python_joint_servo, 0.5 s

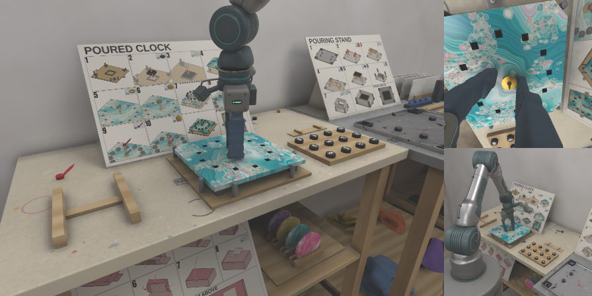R joints -5 43 103 -12 30 153, 596 22 39, 8 -10 -99, 66 -74 12, 39. Torso joints 212. Base. Camera 253 497 280, 57 -72 -39, -79 -62 -2
arm.servo_j([-0.083, 0.748, 1.806, -0.204, 0.524, 2.674])
arm.gripper.move(0.039)
torso.move(0.212)
base.move(0.000, 0.000, 0.000)

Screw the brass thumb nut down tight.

arm.servo_j([-0.059, 0.738, 1.822, 0.026, 0.460, 1.409])
